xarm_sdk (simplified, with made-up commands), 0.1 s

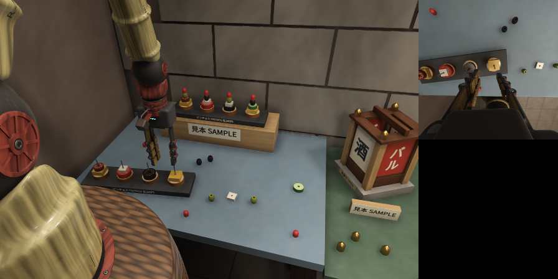R 520 124 128, 0 1 -100, 12 -99 -1, 43. Base. Camera -76 -282 685, 75 32 -58, 36 -93 -5
arm.set_servo_cartesian([520.2, 123.7, 127.8, -179.5, -0.3, 6.7])
arm.set_gripper_position(278)
base.move(0.0, 0.0, 0.0)

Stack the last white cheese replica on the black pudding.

arm.set_servo_cartesian([526.2, 64.6, 119.1, -180.0, -0.2, 4.2])
base.move(0.2, 0.0, 0.0)
